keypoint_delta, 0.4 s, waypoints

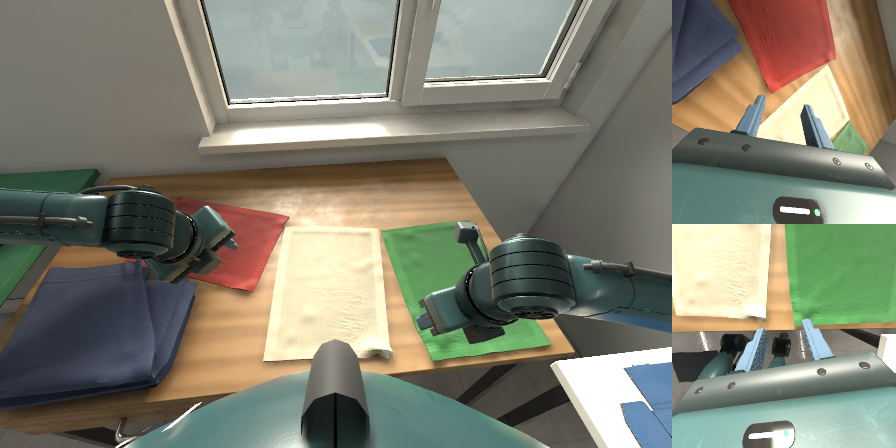R 164 429 214, -8 96 29, 96 -1 29, 50. L -209 407 318, 0 88 48, 73 -33 60, 50. Base. Head 0 46. Camera 1349, 0 72 70, 100 0 0

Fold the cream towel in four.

R475503506502494528507509471 L529501531506507489496500498 B500500500
